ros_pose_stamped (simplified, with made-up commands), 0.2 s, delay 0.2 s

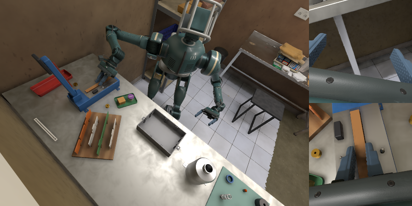R 436 -465 884, 68 -34 -65, -45 -89 0, 18. L 382 276 744, 76 -65 -7, -61 -67 -42, 110. Base. Camera 975 -131 1585, -59 3 -81, -21 96 19
right_pose: {position: {x: 0.4358, y: -0.4649, z: 0.8840}, orientation: {x: 0.883, y: -0.209, z: 0.410, w: 0.097}}
right_gripper: {position: 0.0184}
left_pose: {position: {x: 0.3818, y: 0.2765, z: 0.7444}, orientation: {x: 0.614, y: -0.397, z: 0.676, w: 0.094}}
left_gripper: {position: 0.1100}
base: {forward: 0.0000, left: 0.0000, turn_left: 0.000}

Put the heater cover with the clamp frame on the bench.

right_pose: {position: {x: 0.4358, y: -0.4649, z: 0.8890}, orientation: {x: 0.883, y: -0.209, z: 0.409, w: 0.097}}
right_gripper: {position: 0.0134}
left_pose: {position: {x: 0.3820, y: 0.2766, z: 0.7441}, orientation: {x: 0.614, y: -0.397, z: 0.676, w: 0.094}}
base: {forward: -0.0001, left: -0.0001, turn_left: 0.000}
